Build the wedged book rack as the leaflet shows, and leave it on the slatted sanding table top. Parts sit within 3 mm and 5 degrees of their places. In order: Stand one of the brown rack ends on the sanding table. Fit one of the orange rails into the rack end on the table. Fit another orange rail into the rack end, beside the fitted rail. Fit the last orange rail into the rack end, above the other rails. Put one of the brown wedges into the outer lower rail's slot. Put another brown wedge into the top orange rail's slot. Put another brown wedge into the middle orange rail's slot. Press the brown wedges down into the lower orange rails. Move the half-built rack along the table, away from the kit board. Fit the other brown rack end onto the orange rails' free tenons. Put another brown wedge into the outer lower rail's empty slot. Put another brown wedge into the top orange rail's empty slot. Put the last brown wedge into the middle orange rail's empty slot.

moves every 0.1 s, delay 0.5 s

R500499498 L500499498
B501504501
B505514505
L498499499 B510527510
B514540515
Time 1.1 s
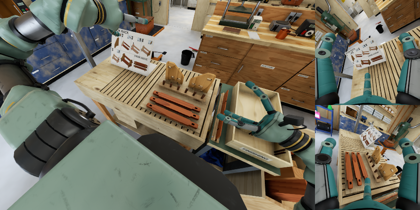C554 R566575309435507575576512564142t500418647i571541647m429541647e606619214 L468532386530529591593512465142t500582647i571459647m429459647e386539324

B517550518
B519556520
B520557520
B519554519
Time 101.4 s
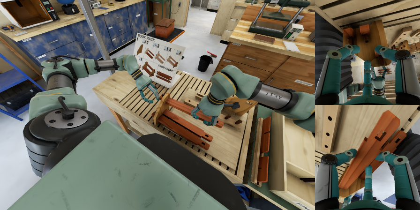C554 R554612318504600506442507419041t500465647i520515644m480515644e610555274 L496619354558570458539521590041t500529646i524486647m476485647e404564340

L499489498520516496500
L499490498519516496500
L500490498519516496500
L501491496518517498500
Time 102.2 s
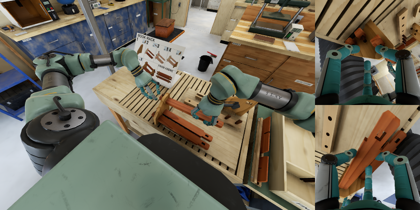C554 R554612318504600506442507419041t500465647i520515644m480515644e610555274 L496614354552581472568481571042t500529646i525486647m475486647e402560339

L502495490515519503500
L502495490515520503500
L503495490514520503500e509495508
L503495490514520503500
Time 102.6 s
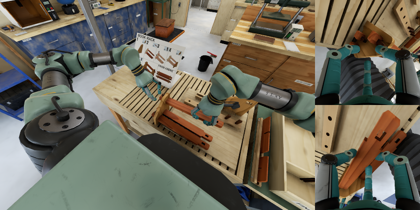C554 R554612318504600506442507419041t500465647i520515644m480515644e610555274 L496612353547585478580469552042t500529646i525486647m475486647e402559340

L503495490515520503500
L502495490515519503500
L502495490515519503500
L502495490515519503500
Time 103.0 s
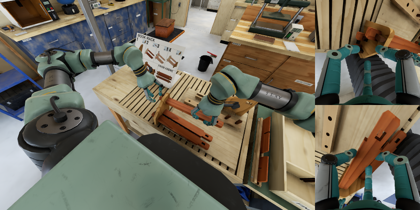C554 R554612318504600505442507419041t500465647i520515644m480515644e610555274 L496611350540590483590465528042t500529646i525486647m475486647e404558342

L503495489514520503500
L503495490515520503500
L503495490515520503500
L502496490515520503500
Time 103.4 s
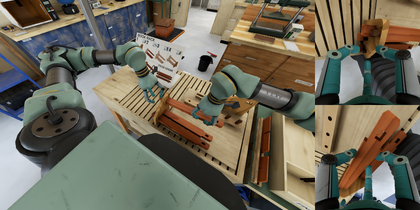C554 R554612318504600505442507419041t500465647i520515644m480515644e610555274 L497610348534593489594466502042t500529646i525486647m475486647e407556344

L502495489515520503500
L502495489514519503500
L502497490514518503500
L504506491511514502500
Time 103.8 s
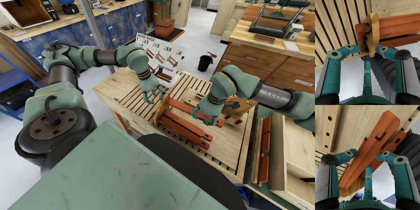C554 R554612318504600506442507419041t500465647i520515644m480515644e610555274 L498609345529596498593471476042t500529646i525486647m475486647e410555346

L506516493507510502500
L508525496
L509530500
L509531502
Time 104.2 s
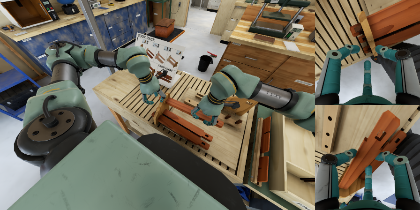C554 R554612318504600506442507419041t500465647i520515644m480515644e610555274 L498608343527596508585480452042t500529646i525486647m475486647e413554348

L508528502
L506519500
hold
hold
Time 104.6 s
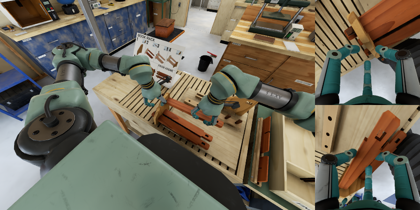C554 R554612318504600506442507419041t500465647i520515644m480515644e609555275 L500613342526596512580486441042t500529646i525486647m475486647e416556349

Lt500496500i497502500m504502500
Ri499490498m499493500 Lt500495500i496502500
Li496502500m504503500
Lt500495500i496503500m504503500
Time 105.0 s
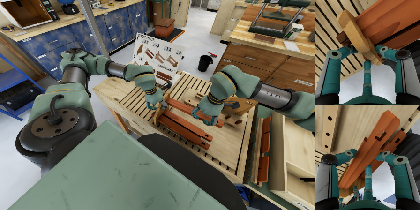C554 R554612318504600505442507419041t500465647i520515644m480515644e609555274 L502622342526596512580486441042t500529646i525486647m475486647e419561350

L500498499501500500500t500495500i496503500m504503500
Lt500495500i496503500m505502500
Lt500501500i496502500m505502500
L500499499i496502500m505502500
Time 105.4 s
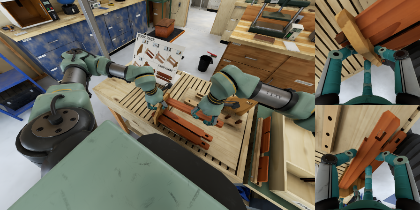C554 R554612318504600506442507419041t500465647i520515644m480515644e609555275 L502622343526596512580486441035t500525646i522487647m478487647e419562350

Li496502500m505503500
Li496502500m505503500
Li496502500m505503500
Li495503500m505503500
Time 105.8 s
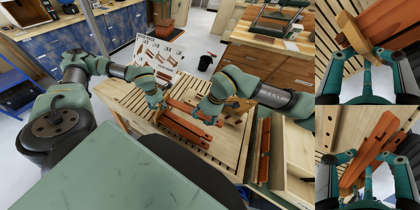C554 R554612318504600506442507419041t500465647i520516644m480515645e609555275 L502622343526596513580486441025t500522647i517490647m483490647e419562350

Li495503500m505504500
Li499501500m506504499
Lt500494498i493504496m507505495
Lt500481492i480513485m520513484
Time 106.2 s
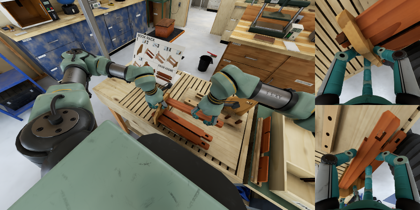C554 R554612318504600505442507419041t500465647i520515644m480515645e609555275 L502622343526596513580486441019t500524647i513493647m488493647e419562350

Lt500471484i469519472m529519471
Lt500469481i467520468m531521468
Lm532521467
Rm500493499
